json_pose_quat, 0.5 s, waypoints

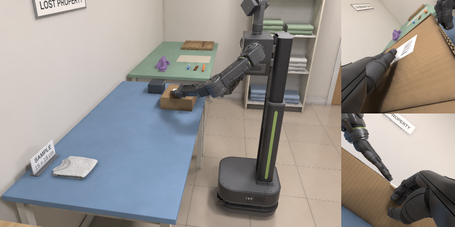R 399 -16 60, 74 13 -66, 67 -1 74, 11, tips 13 27 105, 20 51 105, 5 51 105, -8 33 56, -18 32 50. L 525 73 48, 14 -34 -93, -36 86 -37, 23, tips 47 -87 62, 22 -121 81, 4 -126 90, -15 -120 85, -33 -103 72. Base. Camera 227 1909 821, 17 -89 -42, -98 -19 -1
{"right": {"position": [0.399, -0.016, 0.060], "rotation": [0.244, 0.628, 0.661, 0.329], "gripper": 0.011, "thumb": [0.013, 0.027, 0.105], "index": [0.020, 0.051, 0.105], "middle": [0.005, 0.051, 0.105], "ring": [-0.008, 0.033, 0.056], "little": [-0.018, 0.032, 0.050]}, "left": {"position": [0.525, 0.073, 0.048], "rotation": [0.035, -0.196, 0.963, -0.184], "gripper": 0.023, "thumb": [0.047, -0.087, 0.062], "index": [0.022, -0.121, 0.081], "middle": [0.004, -0.126, 0.090], "ring": [-0.015, -0.120, 0.085], "little": [-0.033, -0.103, 0.072]}, "base": [0.000, 0.000, 0.000]}

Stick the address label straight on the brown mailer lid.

{"right": {"position": [0.399, -0.017, 0.060], "gripper": 0.012, "middle": [0.005, 0.052, 0.105]}, "left": {"position": [0.535, 0.071, 0.043], "rotation": [0.037, -0.197, 0.962, -0.184], "gripper": 0.024, "thumb": [0.048, -0.087, 0.063], "index": [0.022, -0.120, 0.082], "middle": [0.003, -0.130, 0.084], "ring": [-0.015, -0.122, 0.080]}}
